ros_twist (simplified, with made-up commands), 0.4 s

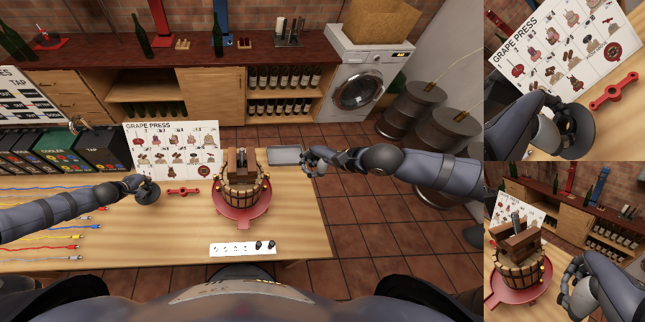R 437 -198 323, -10 38 -92, 97 26 0, 0, tips 18 39 106, 20 51 107, 6 44 68, -10 41 61, -21 40 55. L 464 405 116, 0 0 -100, -100 2 0, 31, tips 15 -23 124, 24 -68 126, 6 -70 125, -10 -42 56, -22 -42 51. Base. Head 0 55. Camera 122 1 831, 57 0 -82, 0 -100 0

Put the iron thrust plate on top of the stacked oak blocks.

right_twist: {linear: {x: 0.000, y: 0.000, z: 0.000}, angular: {x: 0.00, y: 0.00, z: 0.00}}
right_gripper: {position: 0.000}
right_thumb: {thumb_x: 0.000, thumb_y: 0.000, thumb_z: 0.000}
right_index: {index_x: 0.000, index_y: 0.000, index_z: 0.000}
right_middle: {middle_x: 0.000, middle_y: 0.000, middle_z: 0.000}
right_ring: {ring_x: 0.000, ring_y: 0.000, ring_z: 0.000}
right_little: {little_x: 0.000, little_y: 0.000, little_z: 0.000}
left_twist: {linear: {x: -0.005, y: -0.169, z: 0.165}, angular: {x: 0.00, y: -0.01, z: -0.25}}
left_gripper: {position: 0.016}
left_thumb: {thumb_x: 0.000, thumb_y: 0.000, thumb_z: 0.000}
left_index: {index_x: 0.000, index_y: 0.000, index_z: 0.000}
left_middle: {middle_x: 0.000, middle_y: 0.000, middle_z: 0.000}
left_ring: {ring_x: -0.002, ring_y: -0.004, ring_z: -0.003}
left_little: {little_x: 0.000, little_y: 0.000, little_z: 0.000}
cmd_vel: {linear: {x: 0.000, y: 0.000}, angular: {z: 0.000}}
head: {pan: 0.00, tilt: 0.00}
